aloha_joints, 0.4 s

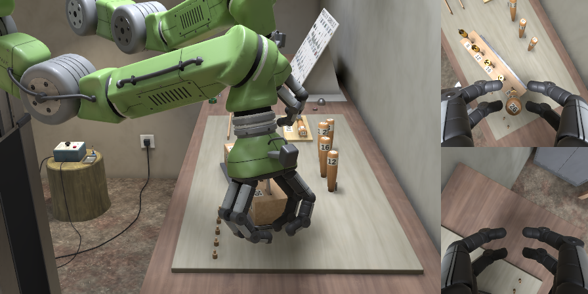R joints 15 -24 75 57 129 116 -86, 495 -367 141, 16 -27 -95, -86 -50 0, 23, tips 18 -19 130, 18 20 131, -18 20 131, -18 -19 130. L joints -42 15 56 41 92 154 -60, 503 -72 217, 17 31 -94, 88 -47 1, 36, tips 18 26 131, 18 -26 130, -18 -26 130, -18 26 130. Torso joints 808. Base. Camera 472 -993 535, -7 92 -38, 100 6 -3
[-0.741, 0.266, 0.980, 0.710, 1.612, 2.689, -1.049, 0.28, 0.018, 0.026, 0.131, 0.018, -0.026, 0.130, -0.018, -0.026, 0.130, -0.018, 0.026, 0.130, 0.265, -0.419, 1.309, 0.990, 2.249, 2.023, -1.509, 0.18, 0.018, -0.019, 0.130, 0.018, 0.020, 0.131, -0.018, 0.020, 0.131, -0.018, -0.019, 0.130, 0.808, 0.000, 0.000, 0.000]

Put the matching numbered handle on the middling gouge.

[-0.742, 0.269, 1.068, 0.638, 1.561, 2.743, -1.104, 0.29, 0.018, 0.025, 0.131, 0.018, -0.025, 0.131, -0.018, -0.027, 0.130, -0.018, 0.027, 0.130, 0.265, -0.418, 1.309, 0.989, 2.248, 2.022, -1.509, 0.18, 0.018, -0.019, 0.130, 0.018, 0.020, 0.131, -0.018, 0.020, 0.131, -0.018, -0.019, 0.130, 0.808, 0.000, 0.000, 0.000]
